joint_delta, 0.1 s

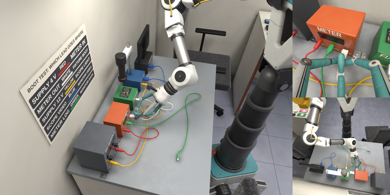R joints 70 32 -127 111 3 -70 -118, 562 -55 840, 70 3 -72, -37 -84 -39, 7, tips 0 -5 197, -2 4 193, 18 -10 179. Torso joints 470. Base. Camera 625 592 1635, -12 -69 -71, -99 16 0

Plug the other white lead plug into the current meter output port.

R503506503486498508501499t500504499i498491498m499500501 B500500500
